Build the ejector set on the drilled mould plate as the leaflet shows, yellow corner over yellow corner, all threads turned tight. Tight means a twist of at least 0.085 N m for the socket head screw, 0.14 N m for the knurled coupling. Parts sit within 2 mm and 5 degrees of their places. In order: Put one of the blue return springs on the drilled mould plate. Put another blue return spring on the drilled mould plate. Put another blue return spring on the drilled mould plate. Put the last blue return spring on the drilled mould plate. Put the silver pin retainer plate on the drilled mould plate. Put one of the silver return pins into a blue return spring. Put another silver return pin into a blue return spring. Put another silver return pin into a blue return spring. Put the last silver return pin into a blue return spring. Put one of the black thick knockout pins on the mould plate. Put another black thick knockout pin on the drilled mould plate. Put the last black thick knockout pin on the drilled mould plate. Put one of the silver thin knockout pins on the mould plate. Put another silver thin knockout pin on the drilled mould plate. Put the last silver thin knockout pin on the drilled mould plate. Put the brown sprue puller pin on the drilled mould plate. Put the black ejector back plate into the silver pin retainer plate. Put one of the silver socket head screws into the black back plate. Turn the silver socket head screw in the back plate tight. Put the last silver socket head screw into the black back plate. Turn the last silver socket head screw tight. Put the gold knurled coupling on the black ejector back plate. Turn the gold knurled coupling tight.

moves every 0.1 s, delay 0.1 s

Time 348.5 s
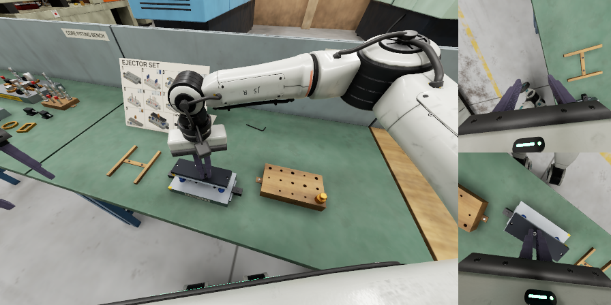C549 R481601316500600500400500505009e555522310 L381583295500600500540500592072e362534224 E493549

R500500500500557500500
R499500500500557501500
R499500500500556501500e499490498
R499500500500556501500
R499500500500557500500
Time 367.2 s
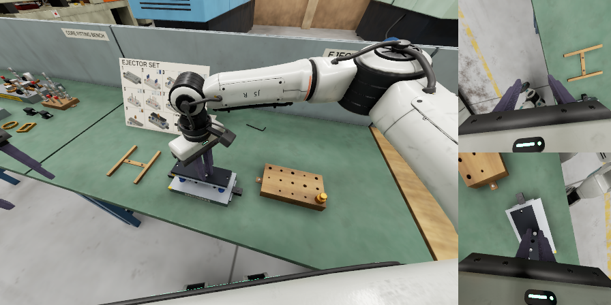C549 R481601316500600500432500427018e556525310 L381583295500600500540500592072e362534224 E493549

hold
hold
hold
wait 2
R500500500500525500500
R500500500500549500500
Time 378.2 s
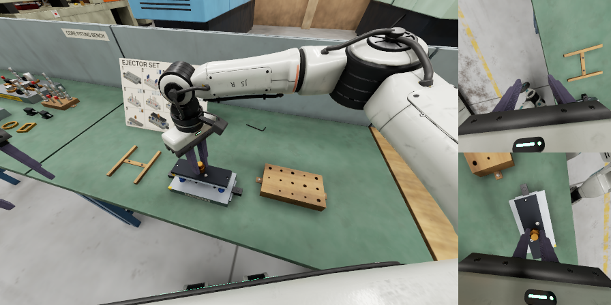C549 R477599321500600500436500423025e550522309 L381583295500600500540500592072e362534224 E493549

hold
R500501500500523500500
R501501500500546500500
R501501500500554500500
R501501500500554500500e499491498
R500501500500554500500
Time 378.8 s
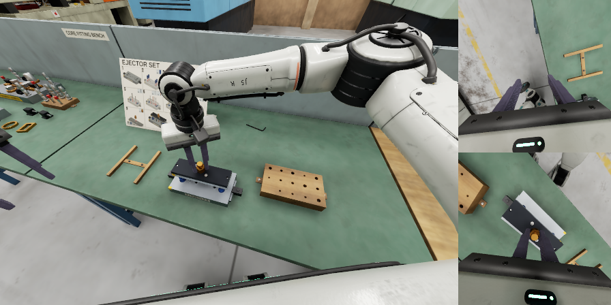C549 R477599321500600500401500488025e550519309 L381583295500600500540500592072e362534224 E493549

R500501500500555500500
R500501500500555501500
R500501500500554501500
R500501500500554501500e499491498
R500501500500555501500
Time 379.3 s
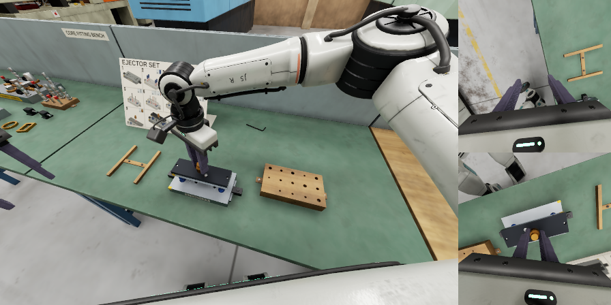C549 R477599321500600500440500580025e549515308 L381583295500600500540500592072e362534224 E493549

R500501500500555500500
R500501500500554500500
R500501500500554501500
R500501500500554500500e496488495
R500501500500554500500
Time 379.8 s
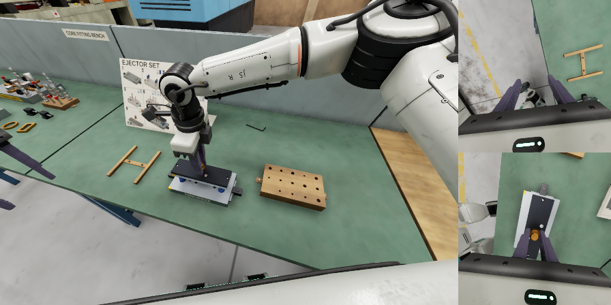C549 R477599321500600500538500592025e547510306 L381583295500600500540500592072e362534224 E493549

R500501500500555500500
R500501500500555500500
R500501500500554500500
R500500500500554500500
R500500500500555500500e493487493
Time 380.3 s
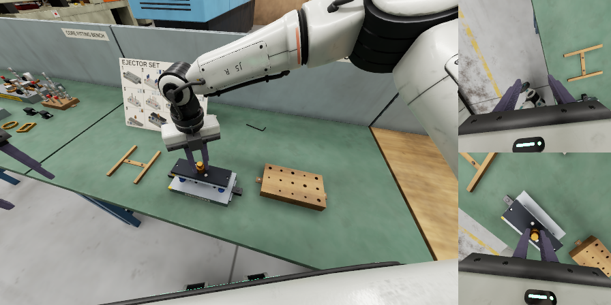C549 R477599321500600500599500513025e545504303 L381583295500600500540500592072e362534224 E493549

R500500500500555500500
R500500500500554500500
R500500500500554500500
R500500500500554500500
R500500500500554501500e489486489
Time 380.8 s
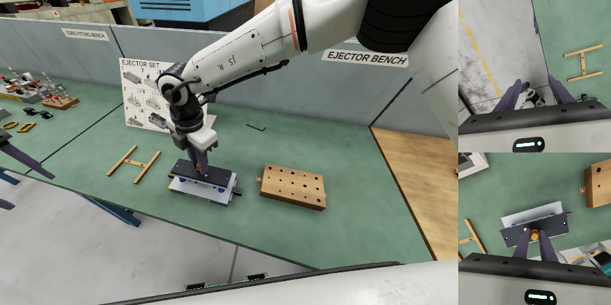C549 R477599321500600500561500421025e540498299 L381583295500600500540500592072e362534224 E493549

R500501500500551500510
R500501500500532500508
hold
hold
hold
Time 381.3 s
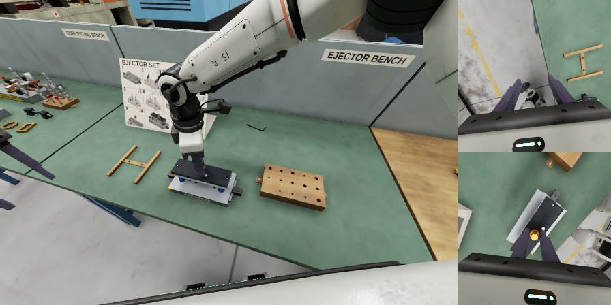C549 R477599321500600500517500401033e537494296 L381583295500600500540500592072e362534224 E493549

hold
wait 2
R500499500500477500500
R500499500500453500500
R500500501500445500500
R500501500500445500500
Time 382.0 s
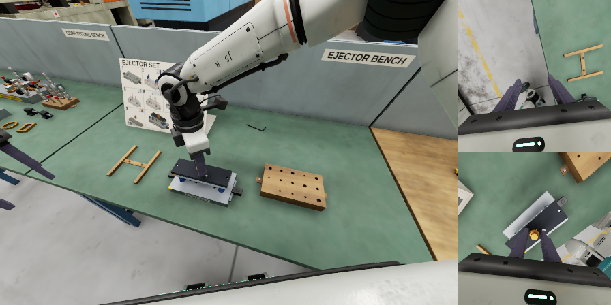C549 R477599321500600500559499419033e540498299 L381583295500600500540500592072e362534224 E493549

R500500500500445500500
R500500500501445500500
R500500500501445500500
R501500500500445500500
R500500500500445500500
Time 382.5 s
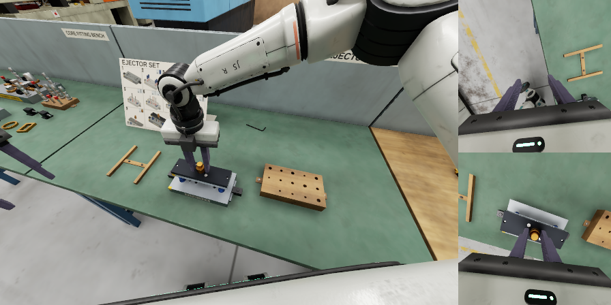C549 R477599321500600500599500512033e545505304 L381583295500600500540500592072e362534224 E493549

R500500500500445500500
R500500500500445500500e504509504
R500500500500445500500
R500500500500445500500
R500500500500445500500
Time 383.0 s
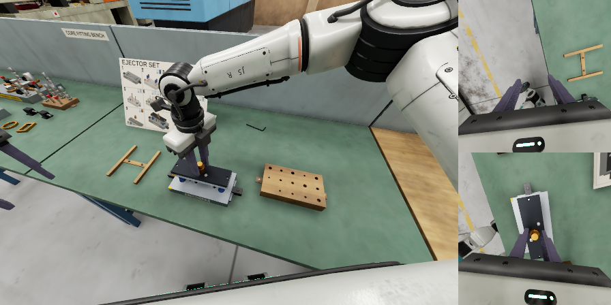C549 R477599321500600500539500592033e548511306 L381583295500600500540500592072e362534224 E493549

R500500501500445500500
R500501500500445500500
R500500500500445500500e501506502
R500500500500444500500
R499500500501444500500
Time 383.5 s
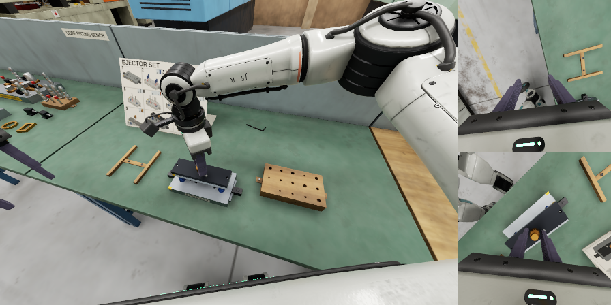C549 R477599321500600500439500579033e549516308 L381583295500600500540500592072e362534224 E493549

R500501500501445500500
R500500500500445499500
R500500500500445499500
R500500499500445500500e501504501
R500500500500445500500
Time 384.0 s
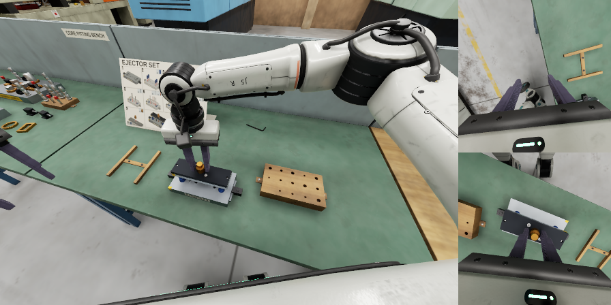C549 R477599321500600500401500485033e550520309 L381583295500600500540500592072e362534224 E493549

R500500500500445500500
R500501500500448500467
R500500500501468500500
hold
R500500500500499500500
